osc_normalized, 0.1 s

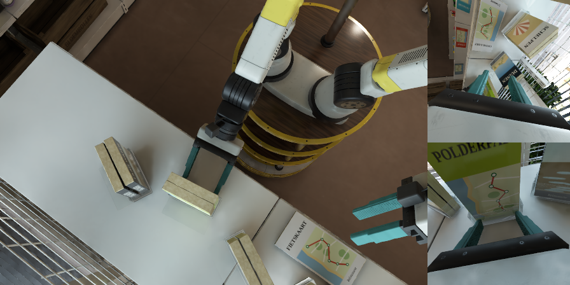R 606 -49 31, 81 11 -58, 14 -99 0, 80. L 519 273 249, 55 -35 -75, 83 16 53, 50. Camera 680 49 939, -19 -14 -97, -57 82 -1

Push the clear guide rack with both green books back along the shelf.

[0.048, 0.001, -0.001, 0.003, -0.004, -0.019, -0.45, 0.000, 0.000, 0.000, 0.000, 0.000, 0.000, 0.09]
